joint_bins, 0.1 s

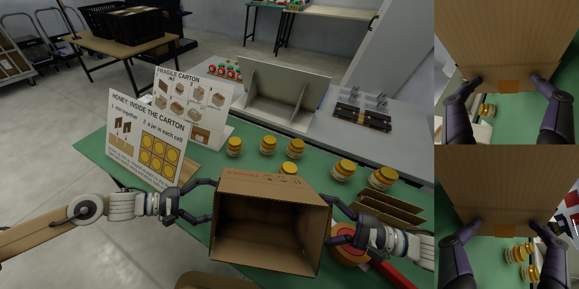R joints -4 54 -14 102 -45 30 60, 333 -213 138, 32 92 -24, 59 0 81, 86, tips 0 -54 146, 0 49 146. L joints 11 45 -45 111 -25 8 67, 332 64 137, 32 -92 -23, -60 0 -80, 87, tips 0 52 146, 0 -52 146. Torso joints 516. Base. Camera 97 12 626, 68 11 -72, 16 -99 0

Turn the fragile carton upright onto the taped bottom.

132 129 128 132 121 119 151 144 128 127 128 128 129 128 134 128 129 130 118 120 152 175 128 128 128 128 127 128 128 128 128 128
